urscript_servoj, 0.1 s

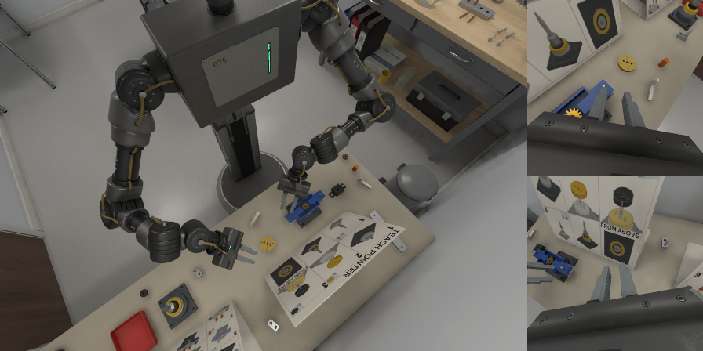R joints 23 42 -20 116 -69 -31 -107, 525 -237 1032, 53 47 -71, 66 -75 0, 17. L joints 47 23 -91 111 -21 -52 -106, 431 -36 941, 43 -55 -72, -79 -62 0, 27. Torso joints 901. Base. Camera 617 -207 1837, -36 17 -92, 52 86 -4
servoj([0.3990, 0.7321, -0.3424, 2.0317, -1.2001, -0.5434, -1.8646]) # right
rq_move(216) # right
servoj([0.8249, 0.4050, -1.5864, 1.9458, -0.3698, -0.9066, -1.8444]) # left
rq_move(192) # left
set_torso([0.901])
set_base([0.000, 0.000, 0.0000])

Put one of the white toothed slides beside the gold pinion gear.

servoj([0.4461, 0.7510, -0.3373, 2.0047, -1.2291, -0.5037, -1.8478]) # right
servoj([0.8081, 0.2786, -1.6125, 1.8541, -0.3693, -0.9136, -1.8769]) # left
set_base([0.000, 0.000, -0.0001])
